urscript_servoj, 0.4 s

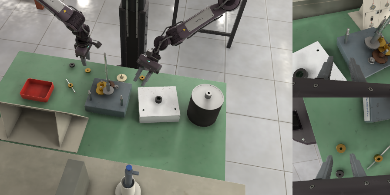R joints 83 42 -122 117 -59 -20 -105, 331 -165 851, 0 0 -100, 100 -8 0, 38. L joints 65 64 -121 120 16 -33 -108, 454 147 903, 68 -35 -64, -45 -89 1, 36. Torso joints 816. Base. Camera 1376 309 2025, -59 -8 -80, -18 98 4
servoj([1.4450, 0.7397, -2.1210, 2.0347, -1.0229, -0.3540, -1.8412]) # right
rq_move(167) # right
servoj([1.1416, 1.1232, -2.1083, 2.0954, 0.2860, -0.5782, -1.8804]) # left
rq_move(172) # left
set_torso([0.816])
set_base([0.000, 0.000, 0.0000])

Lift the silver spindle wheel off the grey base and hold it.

servoj([1.4443, 0.7403, -2.1219, 2.0354, -1.0217, -0.3554, -1.8416]) # right
servoj([1.1763, 0.9084, -2.0048, 2.0977, 0.0993, -0.7003, -1.7788]) # left
set_base([0.000, 0.000, 0.0002])
